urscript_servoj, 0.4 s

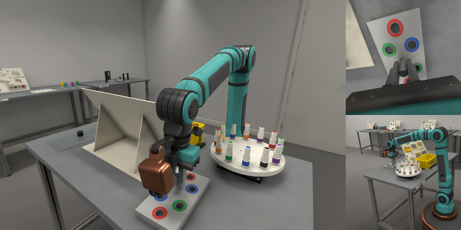R joints 5 2 104 0 74 -2, 662 -53 52, 0 0 -100, 6 100 0, 19. Camera 1023 133 386, -83 -46 -31, -49 87 0
servoj([0.0880, 0.0275, 1.8170, -0.0015, 1.2977, -0.0286])
rq_move(210)

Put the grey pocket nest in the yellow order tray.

servoj([0.0841, -0.0216, 1.7164, -0.0014, 1.4437, -0.0553])
rq_move(254)
